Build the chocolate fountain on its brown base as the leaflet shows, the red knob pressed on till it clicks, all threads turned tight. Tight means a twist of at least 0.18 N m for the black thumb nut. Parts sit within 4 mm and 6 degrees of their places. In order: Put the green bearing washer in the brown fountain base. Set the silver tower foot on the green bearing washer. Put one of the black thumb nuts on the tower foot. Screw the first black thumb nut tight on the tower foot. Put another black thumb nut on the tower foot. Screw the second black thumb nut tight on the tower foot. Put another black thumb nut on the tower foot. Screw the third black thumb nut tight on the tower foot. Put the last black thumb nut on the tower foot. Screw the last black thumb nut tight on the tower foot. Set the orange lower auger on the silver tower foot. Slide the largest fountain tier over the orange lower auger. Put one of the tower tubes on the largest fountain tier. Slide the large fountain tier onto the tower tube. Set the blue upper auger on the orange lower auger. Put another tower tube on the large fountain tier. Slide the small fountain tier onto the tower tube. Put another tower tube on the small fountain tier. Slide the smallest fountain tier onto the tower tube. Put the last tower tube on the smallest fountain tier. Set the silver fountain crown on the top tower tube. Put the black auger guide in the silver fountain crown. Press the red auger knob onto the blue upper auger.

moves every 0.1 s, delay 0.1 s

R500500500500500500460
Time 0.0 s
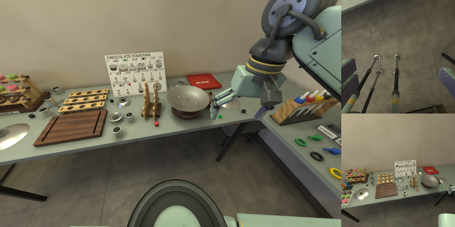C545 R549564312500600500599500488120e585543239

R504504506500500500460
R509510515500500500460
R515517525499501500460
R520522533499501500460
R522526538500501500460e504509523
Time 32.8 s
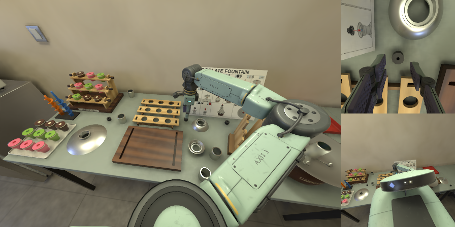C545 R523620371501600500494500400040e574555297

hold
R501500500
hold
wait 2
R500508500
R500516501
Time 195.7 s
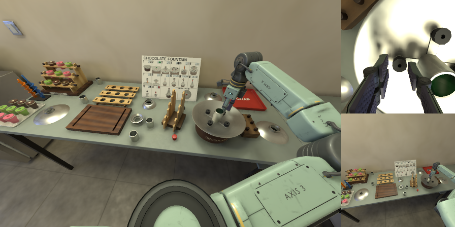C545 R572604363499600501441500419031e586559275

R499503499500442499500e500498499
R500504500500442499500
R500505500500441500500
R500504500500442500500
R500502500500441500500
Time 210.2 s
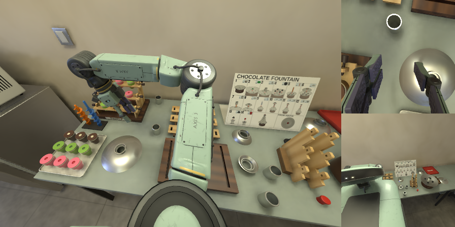C545 R447596343533595502508500400052e519544330

R448506487500481500500
R447506488501481500500
R448506489501482500500
R447505490501482499500
R445505491502483498500
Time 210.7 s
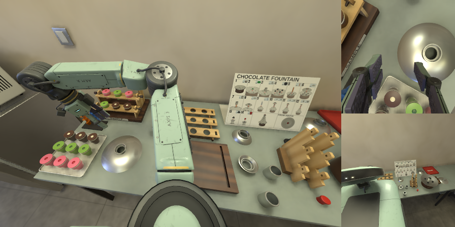C545 R418599336531594514542500409052e493546332

R446505494502484497500
R446505498503484497500
R447506503504484496500
R446506510505483496500
R448507518505483497500
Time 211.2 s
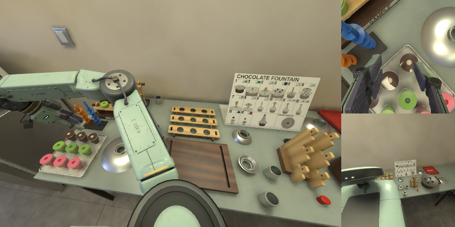C545 R389602335532591528567499426052e462549324

R453507524505484497500
R460507525504487498500
R469506522504490499500
R480504517503494500500
R490501511502497500500
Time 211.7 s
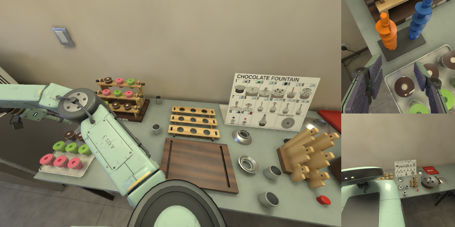C545 R368606345529587540582499443052e440556310

R498500505
R500500502
hold
R501500502
R504503508500500501500
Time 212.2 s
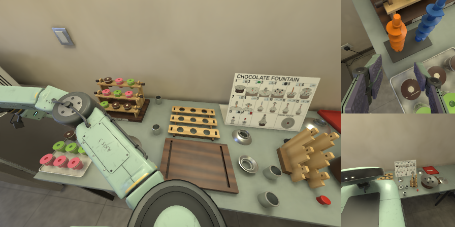C545 R365606347528586542584500445052e437557307

R507507516
R511510521
R513511521
R513510520
R513509518
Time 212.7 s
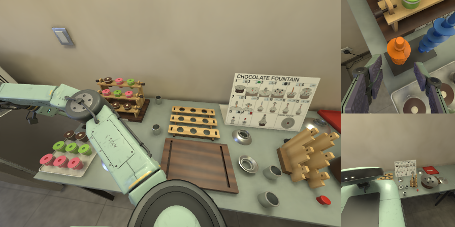C545 R370610356527587542584500445052e442558312

R510508515
R507505510
R504502505
R501500502
hold
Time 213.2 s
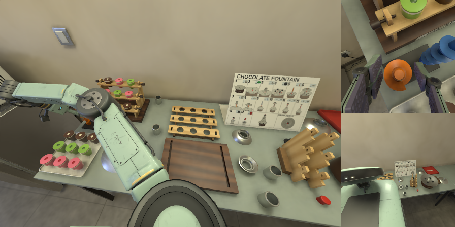C545 R374613362527587542584500445052e446560316

R500500500500500500470
hold
R500500500
hold
hold
hold
